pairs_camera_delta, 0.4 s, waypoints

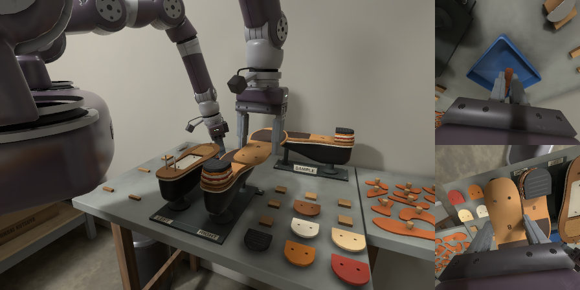R 89 0 499, 0 95 32, -87 -16 47, 65. L 16 32 861, 25 91 34, -16 -31 94, 15. Base. Camera 359, -1 -95 -32

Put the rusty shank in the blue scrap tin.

R: position x=+0 y=+0 z=+0 rotation rx=+0.1 ry=+0.0 rz=+0.0 grip=-10 | L: position x=-2 y=+31 z=+10 rotation rx=+0.4 ry=-0.1 rz=+0.2 grip=-15
